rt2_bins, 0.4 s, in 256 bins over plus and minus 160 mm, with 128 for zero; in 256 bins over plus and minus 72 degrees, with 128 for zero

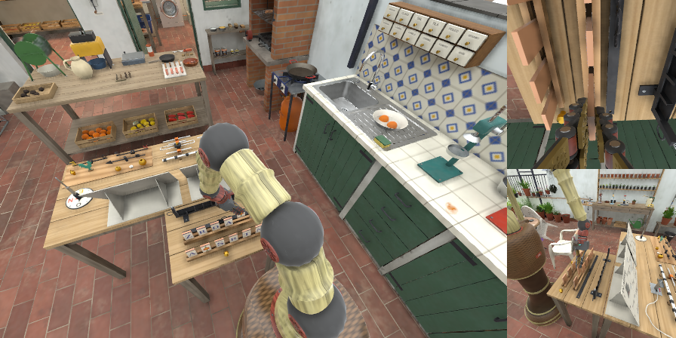R 542 -20 158, -5 -41 -91, 99 -11 0, 7. Base. Camera 49 158 1103, 57 -30 -77, -46 -89 0

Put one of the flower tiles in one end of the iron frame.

0 165 103 172 128 128 128 255 128 128 128
